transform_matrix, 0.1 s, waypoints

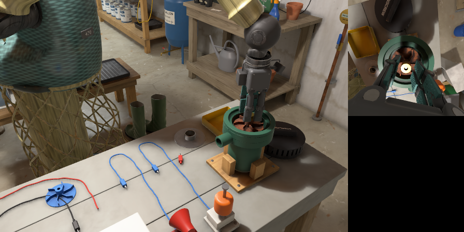R 830 -55 224, 0 0 -100, 50 -87 0, 37. Camera 955 -754 688, -39 72 -57, 89 46 -3
matrix: 0.868 0.497 0.005 0.830 0.497 -0.868 0.002 -0.055 0.005 0.001 -1.000 0.224; gripper: 0.037

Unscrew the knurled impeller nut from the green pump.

matrix: 0.866 0.500 0.005 0.829 0.500 -0.866 -0.001 -0.054 0.004 0.004 -1.000 0.224
